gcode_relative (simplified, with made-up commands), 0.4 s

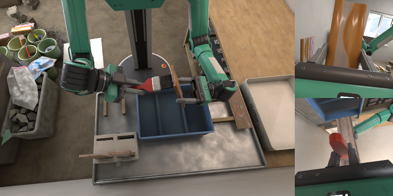R 572 -6 1094, -1 85 -53, -100 -1 2, 19. L 562 134 1040, 1 -97 24, -100 -1 0, 75. Base. Camera 815 12 1570, -40 0 -92, 7 100 -3

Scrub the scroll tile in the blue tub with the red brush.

T1 G91 G1 X-11.7 Y18.9 Z-56.4 A0.0 B0.0 C0.0 S0.0
T2 G91 G1 X-0.4 Y-0.2 Z0.2 A0.0 B0.0 C0.0 S64.5
